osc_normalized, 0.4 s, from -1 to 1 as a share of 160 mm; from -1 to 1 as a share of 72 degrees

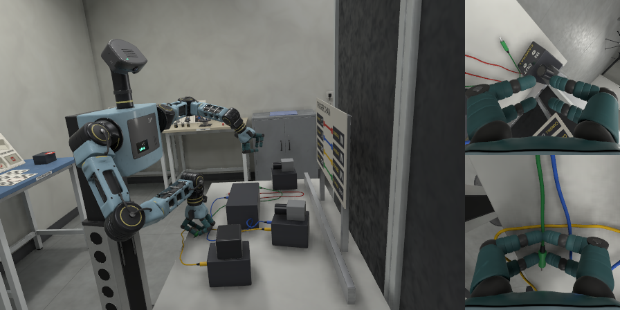R 305 -30 842, 1 3 -100, 100 -6 0, 0, tips 19 -6 110, 19 8 109, -19 11 108, -19 -12 108. L 462 447 1048, 52 25 -82, 50 69 52, 16, tips 19 16 109, 19 -16 109, -19 -16 109, -19 16 109. Base. Camera 747 -1011 1434, -27 93 -26, 96 26 -8

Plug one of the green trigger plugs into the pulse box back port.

[0.006, 0.005, 0.067, -0.001, 0.001, 0.007, 1.00, 0.000, 0.000, 0.000, 0.000, 0.000, 0.000, 0.000, 0.000, 0.000, 0.000, 0.000, 0.000, 0.000, 0.000, 0.000, 0.000, 0.000, 0.000, 0.71, 0.000, 0.000, 0.000, 0.000, 0.000, 0.000, 0.000, 0.000, 0.000, 0.000, 0.000, 0.000, 0.000, 0.000, 0.000]
